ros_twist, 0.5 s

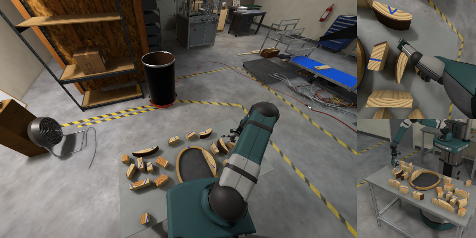R 435 -325 104, -59 16 -79, 77 -20 -61, 0, tips 104 59 59, 22 51 76, 5 52 80. Base. Camera 17 163 976, 65 -8 -76, -12 -99 0

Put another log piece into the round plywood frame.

twist: {linear: {x: 0.133, y: -0.161, z: -0.003}, angular: {x: 0.00, y: -0.01, z: 1.66}}
gripper: {position: 0.000}
thumb: {thumb_x: 0.000, thumb_y: 0.000, thumb_z: 0.000}
index: {index_x: 0.000, index_y: 0.000, index_z: 0.000}
middle: {middle_x: 0.000, middle_y: 0.000, middle_z: 0.000}
cmd_vel: {linear: {x: 0.000, y: 0.000}, angular: {z: 0.000}}
